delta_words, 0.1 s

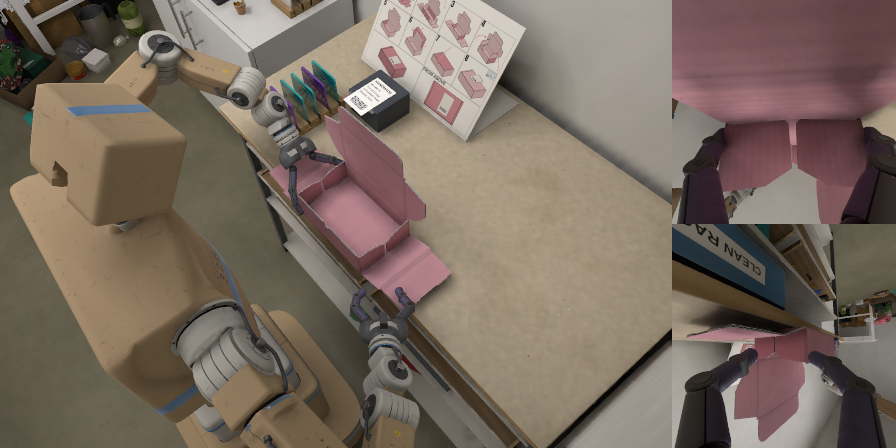R -20 1065 493, -3 43 90, -100 -4 -1, 58, tips 0 -39 146, 0 36 146. L -149 1101 783, 46 67 -59, 79 -1 61, 126, tips 0 91 135, 0 -71 147. Base. Camera 1968, -9 84 53, 99 11 0

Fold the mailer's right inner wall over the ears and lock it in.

R left 17 down 11 near 12 tipaway 5 cw 9 tipleft 1 close 3t500501500i500499500 L down 1 tipaway 0t500475510i500545505 B500500500
